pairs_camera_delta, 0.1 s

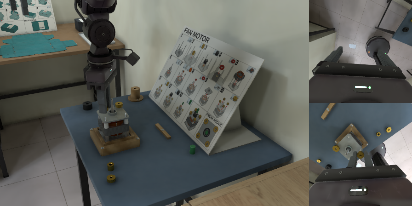R -136 9 869, 0 89 46, -17 45 -88, 21. L -516 -357 1213, 0 89 45, 66 34 -67, 110. Base. Camera 546, 0 -89 -46

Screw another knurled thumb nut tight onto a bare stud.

R: position x=+1 y=+10 z=+6 rotation rx=-0.1 ry=-4.9 rz=-2.5 grip=-21 | L: position x=+1 y=+0 z=+0 rotation rx=+0.0 ry=+0.0 rz=+0.0 | base forward=+0 left=+0 turn_left=+0.0
